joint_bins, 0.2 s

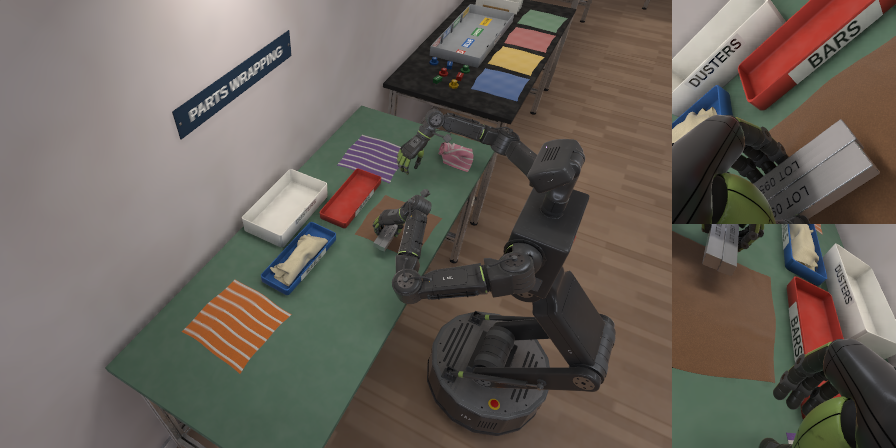R joints 78 45 -62 72 100 -77 -41, 576 -233 118, 0 1 -100, 42 91 1, 34, tips 15 22 124, 21 72 125, 4 71 125, -13 72 122, -28 74 110. L joints 70 30 -69 109 41 -93 68, 512 78 63, 0 1 -100, -100 0 0, 42, tips 15 -22 124, 21 -78 125, 4 -78 125, -13 -78 121, -28 -75 109. Torso joints 342. Base. Camera 30 1218 1407, 37 -58 -73, -85 -52 -1

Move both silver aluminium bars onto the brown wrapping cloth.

128 128 128 128 128 128 128 90 128 128 128 128 128 128 128 128 128 128 128 128 128 128 128 128 128 128 128 128 128 128 72 128 128 128 128 128 128 128 128 128 128 128 128 128 128 128 128 127 123 128
